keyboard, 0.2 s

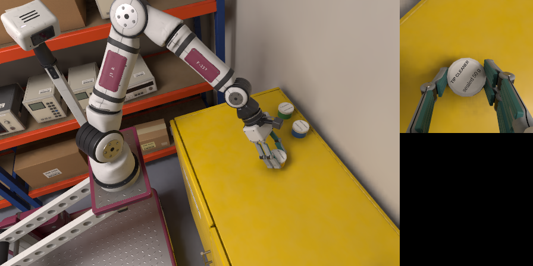R 188 718 496, 49 79 -36, -59 -1 -81, 53. Camera 1675, -6 76 65, 100 8 0

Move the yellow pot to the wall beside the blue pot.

> d14 r19 w2 x11
